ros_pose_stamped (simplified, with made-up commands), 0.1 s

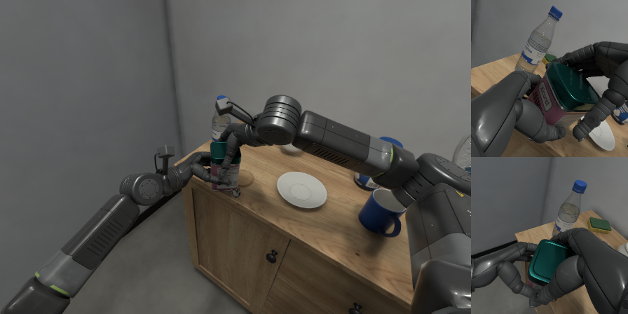R 543 -243 134, 16 39 -90, 93 -38 0, 96, tips 15 -12 123, 21 106 124, 4 106 126, -13 104 122, -28 103 103. L 539 -250 85, -33 -88 -35, -93 36 0, 67, tips 16 -6 125, 21 -88 125, 4 -88 125, -13 -88 122, -28 -86 110. Camera 140 -45 500, 67 -40 -63, -47 -88 6
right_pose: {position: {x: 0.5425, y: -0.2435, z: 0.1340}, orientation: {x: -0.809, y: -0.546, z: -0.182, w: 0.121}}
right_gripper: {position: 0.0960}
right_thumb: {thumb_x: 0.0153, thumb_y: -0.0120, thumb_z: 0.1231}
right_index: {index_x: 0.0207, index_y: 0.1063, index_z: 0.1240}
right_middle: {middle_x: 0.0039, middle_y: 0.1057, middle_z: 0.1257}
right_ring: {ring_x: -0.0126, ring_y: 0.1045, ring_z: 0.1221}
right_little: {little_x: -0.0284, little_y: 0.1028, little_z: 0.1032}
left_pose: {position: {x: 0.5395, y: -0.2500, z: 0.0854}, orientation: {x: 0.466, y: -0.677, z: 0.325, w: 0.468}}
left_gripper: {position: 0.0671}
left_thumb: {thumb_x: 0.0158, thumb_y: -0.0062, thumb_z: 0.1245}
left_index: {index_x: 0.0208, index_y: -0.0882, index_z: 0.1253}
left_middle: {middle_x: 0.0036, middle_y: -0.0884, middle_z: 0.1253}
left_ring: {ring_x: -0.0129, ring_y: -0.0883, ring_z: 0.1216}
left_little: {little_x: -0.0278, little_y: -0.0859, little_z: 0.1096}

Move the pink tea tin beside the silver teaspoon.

right_pose: {position: {x: 0.5422, y: -0.2432, z: 0.1335}, orientation: {x: -0.809, y: -0.546, z: -0.181, w: 0.121}}
right_thumb: {thumb_x: 0.0149, thumb_y: -0.0126, thumb_z: 0.1225}
right_index: {index_x: 0.0207, index_y: 0.1084, index_z: 0.1230}
right_middle: {middle_x: 0.0039, middle_y: 0.1063, middle_z: 0.1257}
right_ring: {ring_x: -0.0125, ring_y: 0.1071, ring_z: 0.1213}
right_little: {little_x: -0.0284, little_y: 0.1054, little_z: 0.1020}
left_pose: {position: {x: 0.5396, y: -0.2500, z: 0.0865}, orientation: {x: 0.466, y: -0.677, z: 0.325, w: 0.467}}
left_gripper: {position: 0.0523}
left_thumb: {thumb_x: 0.0182, thumb_y: -0.0519, thumb_z: 0.1137}
left_index: {index_x: 0.0204, index_y: -0.0631, index_z: 0.1224}
left_middle: {middle_x: 0.0041, middle_y: -0.0748, middle_z: 0.1234}
left_ring: {ring_x: -0.0125, ring_y: -0.0820, ring_z: 0.1215}
left_little: {little_x: -0.0275, little_y: -0.0834, little_z: 0.1102}
